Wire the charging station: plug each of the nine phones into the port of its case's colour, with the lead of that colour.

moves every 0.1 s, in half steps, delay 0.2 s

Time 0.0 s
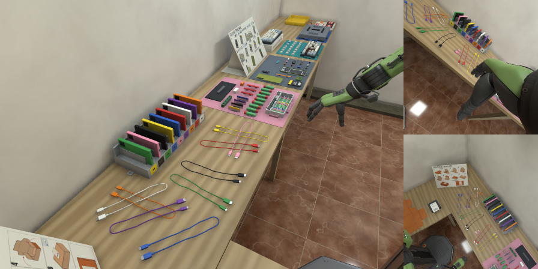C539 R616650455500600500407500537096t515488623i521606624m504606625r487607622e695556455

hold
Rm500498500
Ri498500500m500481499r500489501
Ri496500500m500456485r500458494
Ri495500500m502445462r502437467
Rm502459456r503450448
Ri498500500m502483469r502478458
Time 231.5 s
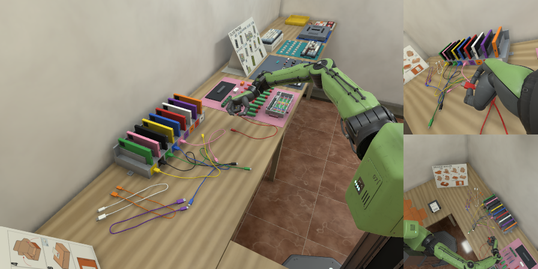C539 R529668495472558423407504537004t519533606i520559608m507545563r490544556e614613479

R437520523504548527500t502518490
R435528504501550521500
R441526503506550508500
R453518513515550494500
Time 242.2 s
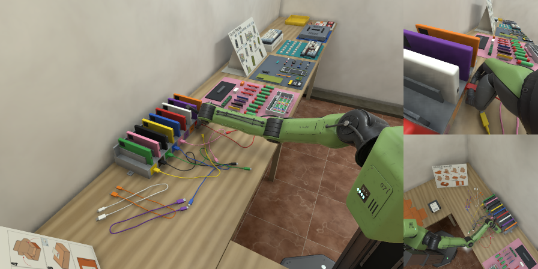C539 R490691508461590520544499590004t515533606i518559608m507545563r490544556e567657451

R482498510498498501500
hold
R485498507500498503500
hold
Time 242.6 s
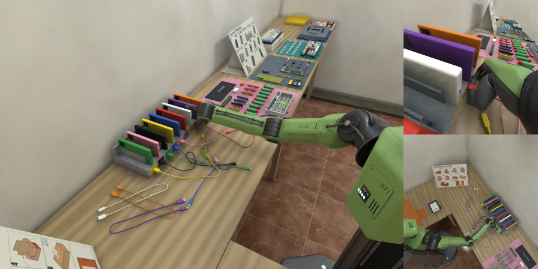C539 R489691508461590519544500590004t513534606i518560608m507545563r490544556e566657451

hold
R493500504500500500500t506518490i504482489
R500500500502500499500t502507497i501493497
R502498499t500499500i500501500
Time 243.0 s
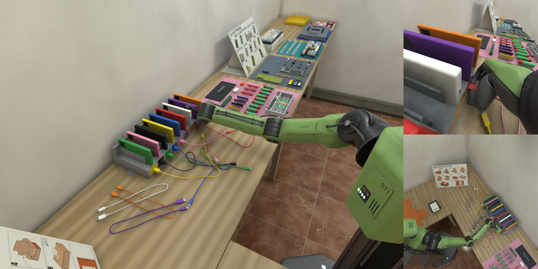C539 R489691508460590520544500590004t513534606i518560608m507545563r490544556e566657451

R502498499t500497501i500502500
R503496497499500498500t500496500i500503499
R505494496502502499500t500495499i500503499
R513482491503502497500t502496499i499505499m500499505r500498504
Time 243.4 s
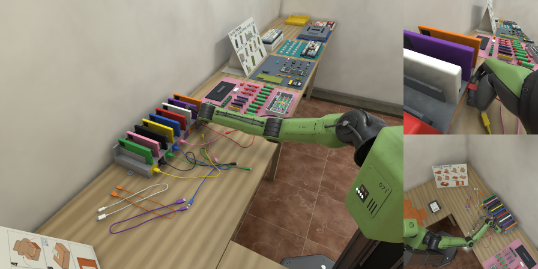C539 R489691508461590521544498590008t513531607i518562608m507545563r490544556e567657451

R521468485506502495500t503498500m500498507r500497506
R525454471513492491500m500498507r500498507
R525448458521478490500t502500501m500500506r500499506
R521454453527464488500m500500504
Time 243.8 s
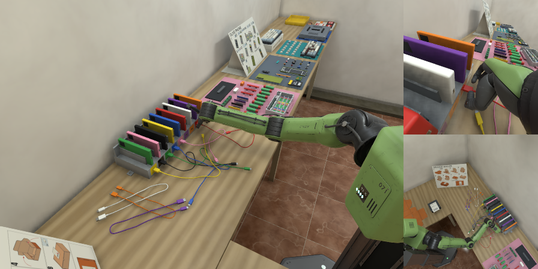C539 R493685505464590525543492590013t516527606i517567608m507543569r490541561e571657454

R516462455528456487500t501500500m500500503r500500503
R513470457530454485500
R512474461530454485500r500500501
R509478461530454483500
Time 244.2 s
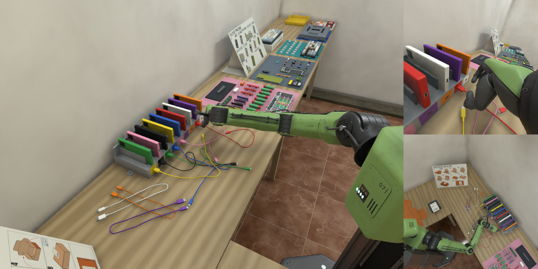C539 R497676496464587533515471594013t517527606i517567608m507543574r490541566e584655460

R508480459528454481500
R508482457529456478500
R508482457529458475500
R509482453529458473500
